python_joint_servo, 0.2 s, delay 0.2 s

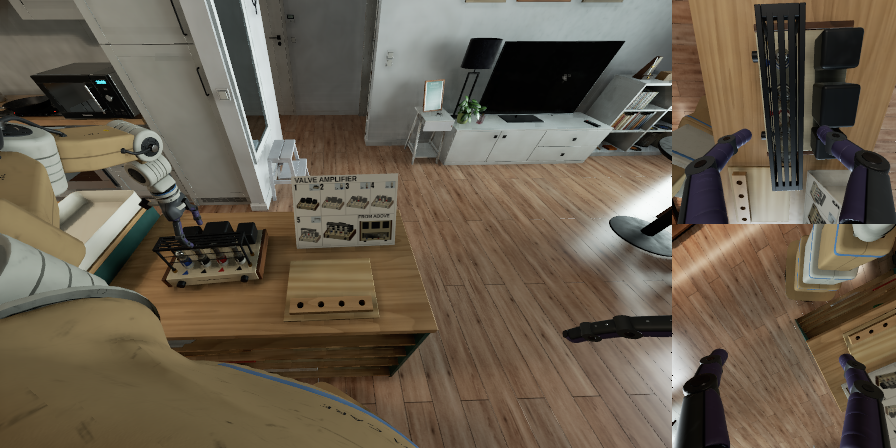R joints 130 39 -105 122 -84 32 81, 318 -257 1278, 0 0 -100, 0 100 0, 126, tips 0 -74 146, 0 74 147. L joints 98 78 -121 63 -68 12 -68, 285 659 1054, 2 1 -100, 82 57 2, 76, tips 0 47 146, 0 -46 146. Torso joints 712. Base. Head 29 46. Camera 86 41 1582, 61 33 -72, 48 -88 0
right.servo_j([2.273, 0.679, -1.824, 2.127, -1.458, 0.564, 1.412])
right.gripper.move(0.126)
right.move_thumb(0.000, -0.074, 0.146)
right.move_index(0.000, 0.074, 0.147)
left.servo_j([1.711, 1.353, -2.117, 1.104, -1.193, 0.202, -1.185])
left.gripper.move(0.076)
left.move_thumb(0.000, 0.047, 0.146)
left.move_index(0.000, -0.046, 0.146)
torso.move(0.712)
base.move(0.000, 0.000, 0.000)
head.move(0.499, 0.801)

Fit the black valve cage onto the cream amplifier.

right.servo_j([2.273, 0.679, -1.825, 2.125, -1.459, 0.563, 1.410])
left.servo_j([1.860, 1.426, -2.000, 1.458, -1.421, 0.048, -0.942])
